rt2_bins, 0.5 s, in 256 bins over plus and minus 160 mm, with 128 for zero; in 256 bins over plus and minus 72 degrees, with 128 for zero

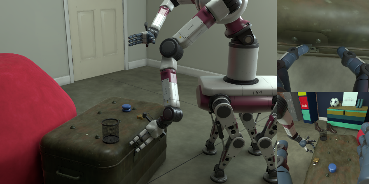R 603 -115 769, 26 96 -7, 97 -26 1, 126, tips 0 -75 145, 23 74 147, 0 74 147, -23 74 147. L 594 352 350, 65 -28 -71, -40 -92 0, 51, tips 0 35 145, 23 -103 129, 0 -34 146, -23 -103 129. Camera 531 1829 1096, 5 -95 -32, -100 -5 -2

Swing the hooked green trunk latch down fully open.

0 128 128 128 128 128 128 0 128 128 128 128 128 128 128 128 128 128 128 128 115 133 122 128 128 128 152 128 128 128 128 128 128 128 128 128 128 128 128
